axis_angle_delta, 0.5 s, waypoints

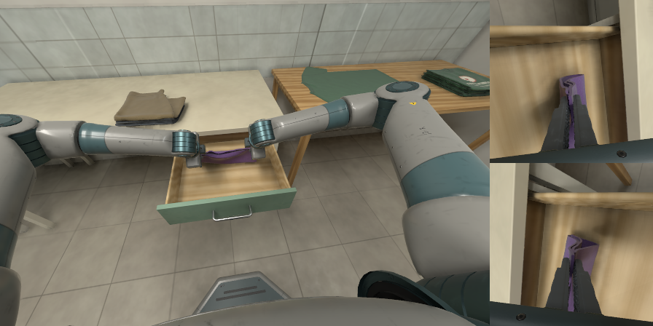R 673 -119 789, 60 0 -80, -80 0 -60, 7. L 679 119 771, 60 0 -80, 80 0 60, 8. Base. Head -8 48. Camera 134 -11 1304, 66 -9 -75, -14 -99 0

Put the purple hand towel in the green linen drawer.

right position: -2.3 0.0 -1.7; rotation: 0.05 1.00 0.08 0.9; gripper: 0.6
left position: -1.9 0.0 -1.3; rotation: -0.11 0.99 0.03 1.2; gripper: 0.4
base: 0.0 0.0 0.0
